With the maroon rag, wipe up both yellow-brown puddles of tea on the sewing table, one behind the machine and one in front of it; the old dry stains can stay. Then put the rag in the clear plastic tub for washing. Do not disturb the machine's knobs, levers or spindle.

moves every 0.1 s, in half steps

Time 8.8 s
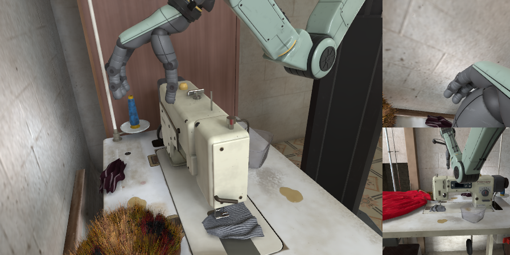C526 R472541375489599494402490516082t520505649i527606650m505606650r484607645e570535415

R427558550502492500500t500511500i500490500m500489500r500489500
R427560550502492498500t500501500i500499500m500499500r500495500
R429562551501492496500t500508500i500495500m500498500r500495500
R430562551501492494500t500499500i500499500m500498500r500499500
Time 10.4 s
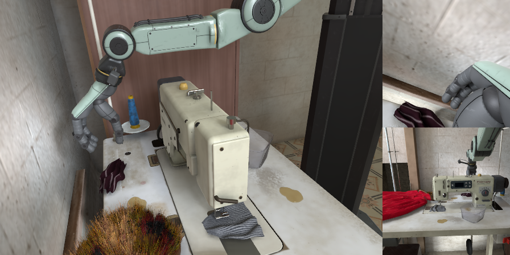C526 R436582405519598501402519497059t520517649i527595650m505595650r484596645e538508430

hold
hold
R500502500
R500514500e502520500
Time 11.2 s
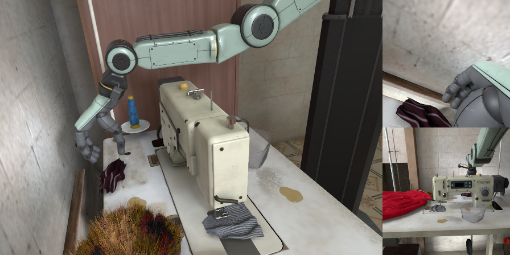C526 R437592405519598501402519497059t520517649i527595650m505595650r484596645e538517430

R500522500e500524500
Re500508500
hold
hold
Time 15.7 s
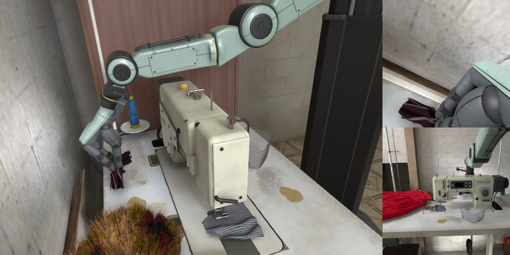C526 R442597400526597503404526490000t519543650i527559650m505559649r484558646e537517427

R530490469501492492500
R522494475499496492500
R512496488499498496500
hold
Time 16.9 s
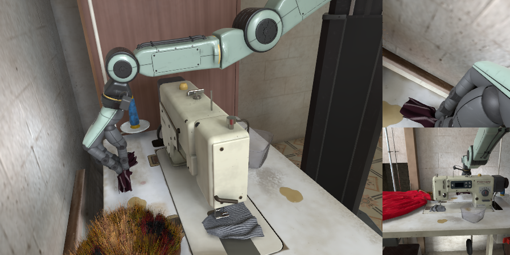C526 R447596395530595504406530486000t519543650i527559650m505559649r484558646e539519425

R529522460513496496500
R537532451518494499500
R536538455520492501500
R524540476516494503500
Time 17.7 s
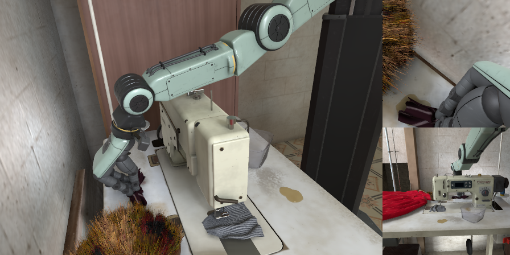C526 R453607386525594523405529484000t519543650i527558649m505559649r484558646e542518414

R491502507502500502500
R498502512502502498500
R508502512501502494500
R519502509501502492500
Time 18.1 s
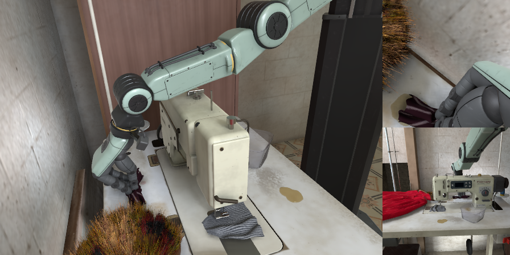C526 R453607388526594524406530485000t519543650i527558649m505559649r484558646e541516415

R523502506502502490500
R525502498502502490500
R520502491501502492500
R510502488501500496500
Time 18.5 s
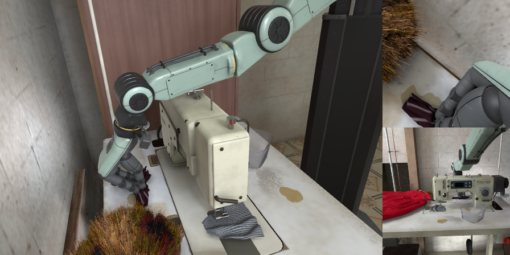C526 R457607387532592524407536487000t519543650i527558649m505559649r484558646e542518415

R503502484498498500500
R493502483497496506500
R484502485496496510500
R479502490496496511500
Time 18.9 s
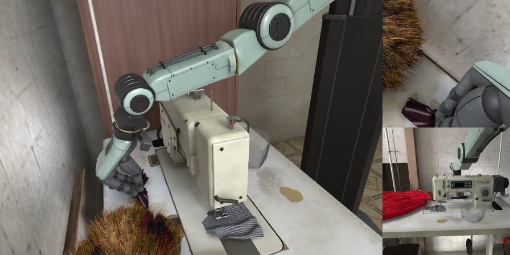C526 R456607384528593523407532484000t519543650i527558649m505559649r484558646e541516413

R478502496496498511500
R483502503499500508500
R488502508
R498502512502502498500
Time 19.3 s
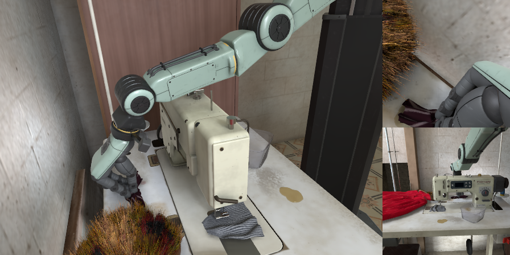C526 R452607384523595522405527483000t519543650i527558649m505559649r484558646e541516414

R510502512503502494500
R521502510504502490500
R527504507504504489500
R527504498502502488500
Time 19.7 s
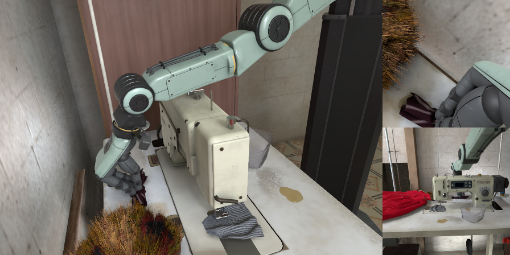C526 R456607386529593524407533485000t519543650i527558649m505559649r484558646e542517414

R524502492502500490500
R514502488501500496500
R503502484498500502500
R491502484495498505500
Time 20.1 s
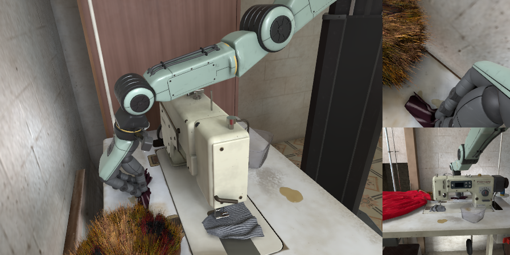C526 R459607384532592523408536485000t519543650i527558649m505559649r484558646e542517413

R482500485497498508500
R484486485497500506500
R489470482496500501500
R488468474491500503500t502516495i499493497
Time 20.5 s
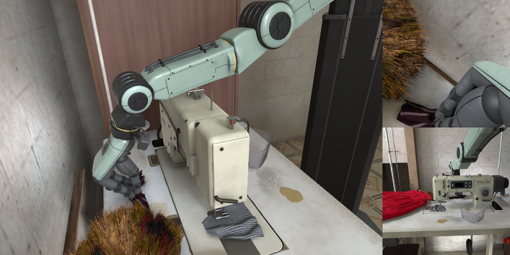C526 R455604380529594521407532484000t519543650i527558649m505559649r484558646e541515412

R486474465485498504500t501512497i500495499m500499500
R486498463481498507500t501511497i500496499
R484518465478498510500t501512497
R492532474482496511500t501512496i499493497
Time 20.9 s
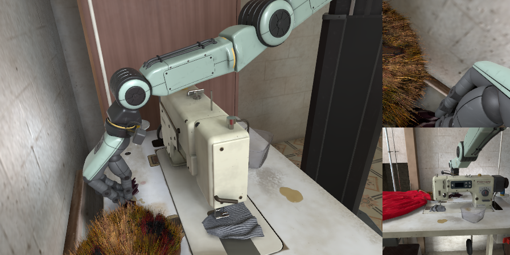C526 R452603372523597509406525478000t519544649i528561650m505559650r484558646e541514412

R494528485486496510500t502513496i499492497
R499518496491498505500t502514496i499491497
Rt501510497i499493498m500499499
Ri499494498
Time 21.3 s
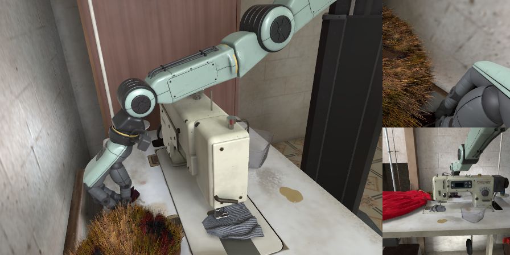C526 R451607370519598502405519475000t519544649i528560650m505560650r484558646e542518414

Rt501510497
R500502498
hold
R504502503500500498500i500494498
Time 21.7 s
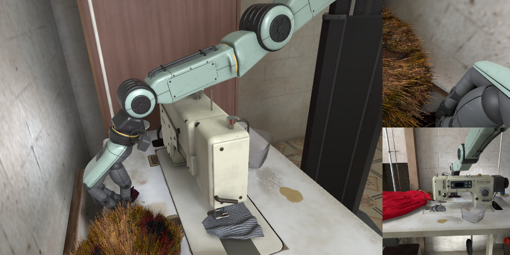C526 R451607370519598502405519475000t518544649i527560650m505560649r484558646e542517414

R507502505501500496500
R515502507503500492500
R521502508504502489500t502512497i499493498
R525502510504502487500t502513496i499492497m501498499
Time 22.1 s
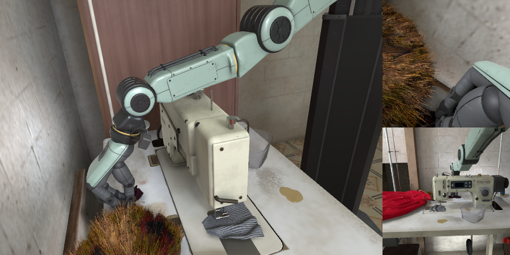C526 R454607371524597504406525476000t519544649i528560650m505560649r484558646e542518414

R529502511507502485500t502514496
R531504511507504483500t502515495i499490496
R529504511505504485500t502517495m500496499
R524504512504502487500
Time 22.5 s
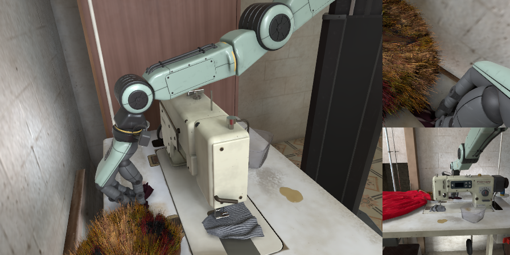C526 R460607373535593507409536479000t519545649i528561650m505560650r484558646e542517414

R520504512504500489500t502516495
R513504508
R499504506500500500500
R487504504499502506500
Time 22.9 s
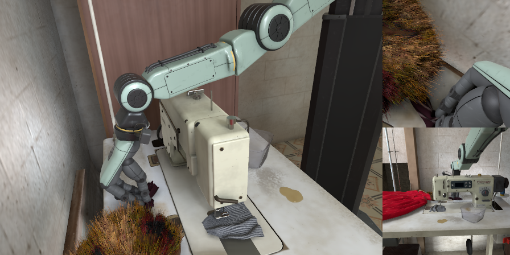C526 R462607375539592508410540480000t519545649i528561650m505560650r484558646e541517414

R477502502498502510500
R472502499498500514500
R468502499499500516500
R470502499499500516500t502515495m501497498
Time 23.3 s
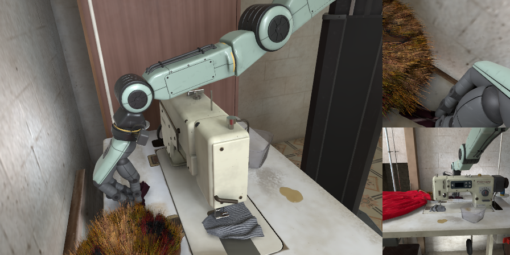C526 R456607375530595506407531480000t519545649i528561650m505560650r484558646e541517415

R472502499497500516500t502516495
R474502500498500514500
R477502502498502512500
R487502504499502506500
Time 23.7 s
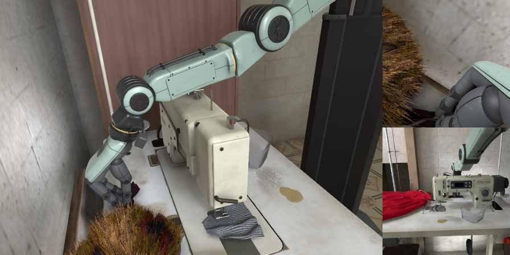C526 R450607375521598504404521480000t519545649i528561650m506560650r484558646e542518415

R501502504500500498500t502515495
R513504508504500490500t502516495m500496498
R522504512504502487500
R529504511505500485500
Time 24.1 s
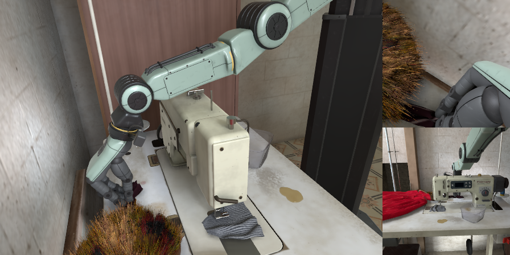C526 R452607376526597506405526481000t519545649i528561650m505560650r484558646e541517415

R533504512505500483500
R534504512503500482500
R532504514503500484500
R528504513505500485500
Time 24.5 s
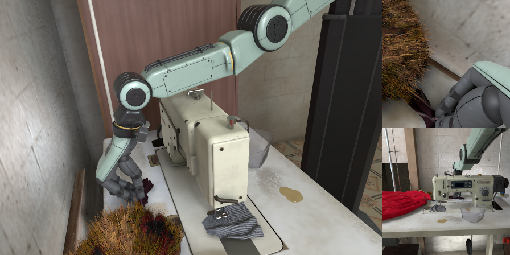C526 R459607379537593508409537482000t519545649i528561650m505560650r484558646e541518416

R523504510504498487500
R513504506
R499504504500500500500
R485504504499500508500
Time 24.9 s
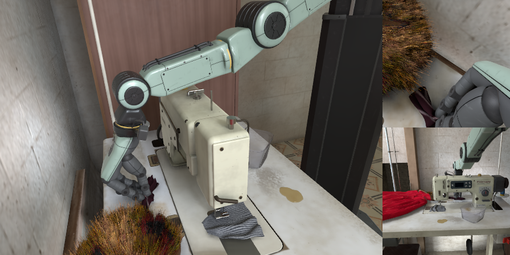C526 R462607380541591509411542482000t519545649i528561650m505560650r484558646e540516416

R475502502498500512500
R470502499498502514500
R466502498497502516500
R466502498497502518500
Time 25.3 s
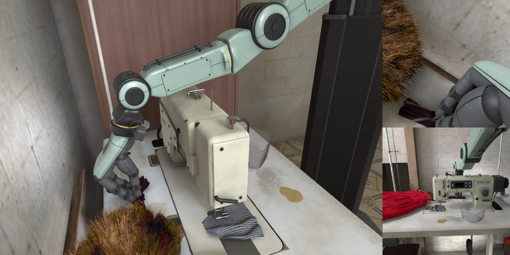C526 R455607380532595507407533482000t519545649i528561650m505560650r484558646e540516417

R468502499497502518500
R472502499497502516500
R476504500498502512500
R483492503
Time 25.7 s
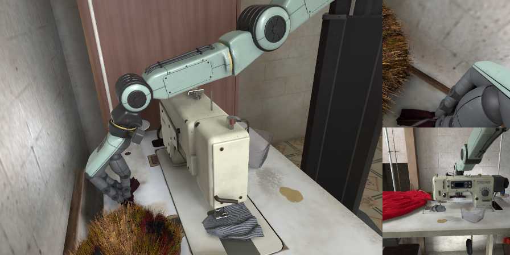C526 R449607380522598505404522482000t519545649i528561650m505560650r484558646e540517417

R495476507503500496500
R505464517504498487500t501512496i499492497m500497499
R513460533505498483500t501511497m500498499
R521468546505498481500t501509497i499493498
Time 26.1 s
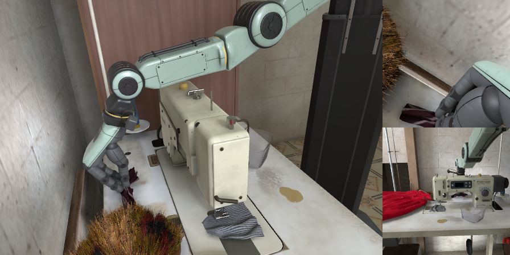C526 R450600385529595508406530482000t519545649i528561650m505560650r484558646e539516419

R526472551505498481500t501511497
R526476547503498482500t502512496i499491497
R524484539502498486500t502514496m500497499
R518490527504498490500t502515495i499490496m500497498
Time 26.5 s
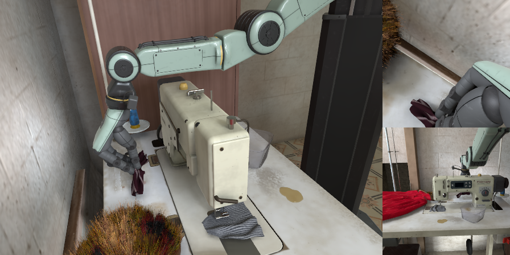C526 R456595396541591511411542482000t519545650i527560650m505560650r484558646e541522425

Rt502517494i499490496
R502498500500500498500t502515496i499491497
Rt501510497i499493497m501498499
Rt501509498i500493498
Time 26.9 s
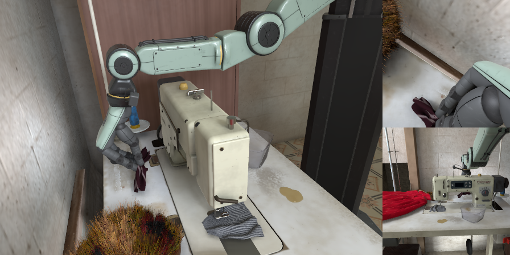C526 R457595396542590511412544482000t519545649i527561650m505560650r484558646e540521425

hold
Rm500498499
Rt501509497
hold
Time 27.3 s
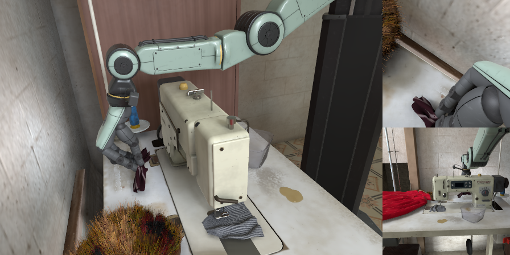C526 R457595396542590511412544482000t519545650i528561651m505561650r484558646e540521425

hold
hold
hold
hold
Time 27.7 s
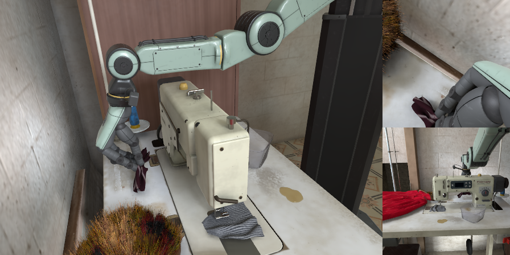C526 R457595396542590511412544482000t519545649i528561650m505560650r484558646e540521425

hold
hold
hold
hold
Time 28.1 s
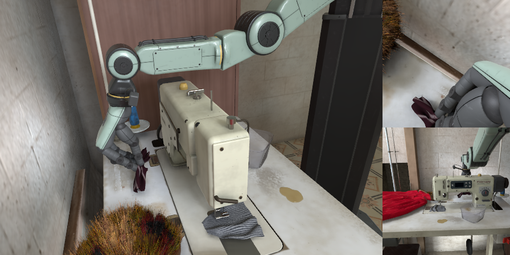C526 R457595396542590511412544482000t519545649i528561650m505560650r484558646e540521425

hold
R499486494497498504500
R498470486496496510500
R502456478496494513500
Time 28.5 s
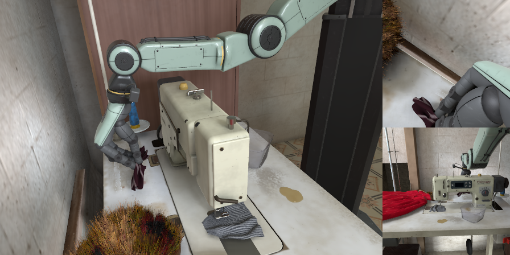C526 R456591395539592511411540480000t519545649i528561650m505560650r484558646e542524425

R507446473493494517500t501511497
R509436469490492521500t501510497
R514426468490490521500t501511497i498492497
R516416464490490523500t501512496m500497499
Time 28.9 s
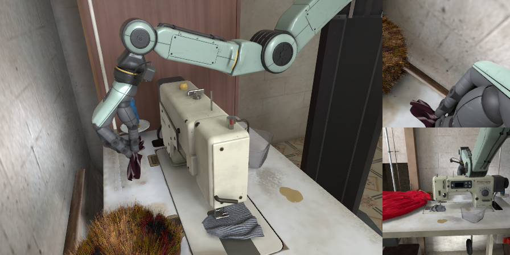C526 R458575387521598506407522471000t519545649i528561650m505560650r484558646e552536424

R520412463490490525500t502514496i499491497
R529408462490488525500t502515495i499490496
R535406461488488524500t502516495m501497498
R539408462488488520500
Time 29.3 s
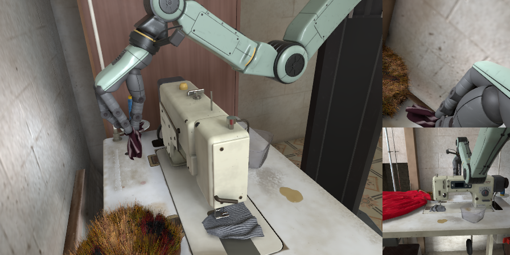C526 R462557379503600499407502463000t518544650i527559650m505560650r484558646e557541423

R544412465491488519500
R552416468491488519500i500491497
R562420470491486515500
R572426472492486513500
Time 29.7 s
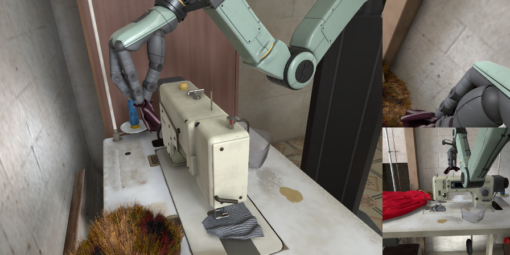C526 R473538372488599492412486455000t519544650i528560650m506560649r484558646e562544421

R577432475492486513500
R585442476494486511500
R591448479495486507500
R595458480495484505500
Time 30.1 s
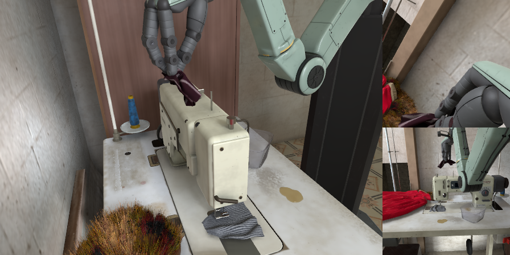C526 R492524366480597485419475447000t519544650i528560650m506560649r484558646e568547419

R596466482495484505500
R600478485495484505500
R604490483495482503500
R604506485496482501500
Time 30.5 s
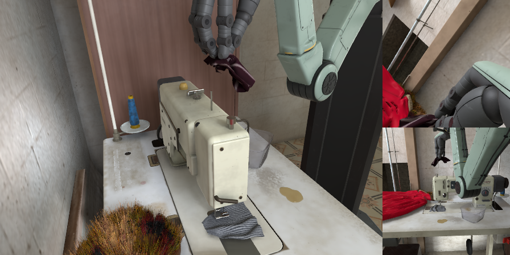C526 R514519362477595478428468439000t519544650i528559650m506560649r484558646e576552417

R600522486498482500500
R593540487498482498500
R585558490498484498500
R574572492499484496500
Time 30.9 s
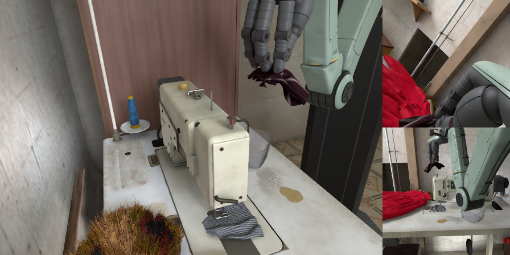C526 R535527360479594474436467431000t519544650i528559650m506560649r484558646e591561423

R564582495499484494500t502515495i499492497m500497499
R555588499499486494500t502511497i499494498m500498500
R548592504501486494500t501510497i499495498
R539596509501486494500m500499499
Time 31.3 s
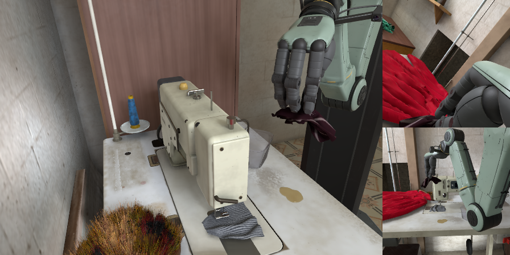C526 R548546359486595472443469424000t518544650i528559650m506560650r484558646e610568438

R531598511499488494500t502510497
R526600515499490492500
R524600516501492492500t502511497
R519602517501492492500
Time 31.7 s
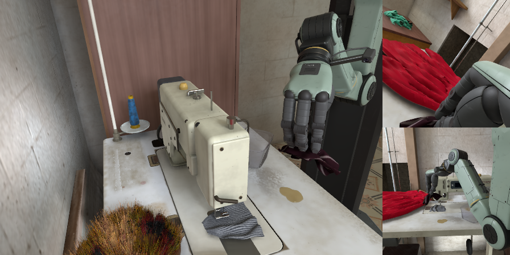C526 R555569362494596472448473419000t518544650i528559650m505560649r484558646e625570451

R519602519501492492500t502513496i499495498m500498499
R517598519499492492500t502511497
R515596519499494492500t502513496
R513590516501494492500t503514496i500494498
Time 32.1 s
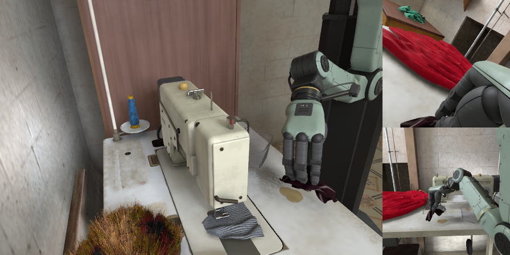C526 R559591366502596472451476416000t518544650i527559650m505560649r484558646e635569458

R512580514503494494500t503515496i500493498
R507564509503496494500t503516495i499492497m500497499
R504546503503496494500t503517495
R500524500t502513496i499493497m500498499
